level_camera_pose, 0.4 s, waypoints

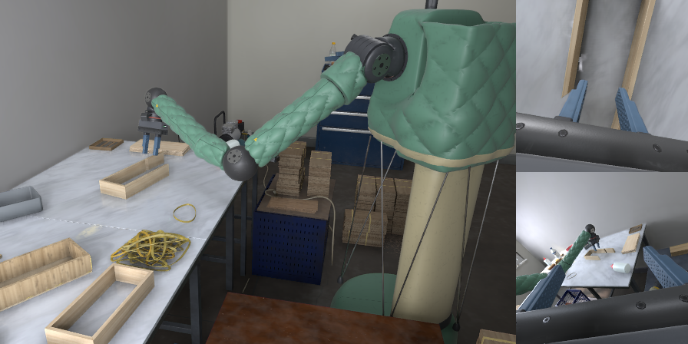R 355 248 2072, -95 7 -30, -26 30 92, 110. L -410 576 1613, -11 95 -30, -90 3 44, 41. Camera 1426, 1 37 93, 100 -3 0
R589562768405507470474530592110 L398644653489595470410503544041

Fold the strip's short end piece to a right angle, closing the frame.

L398642683487595472410500544044
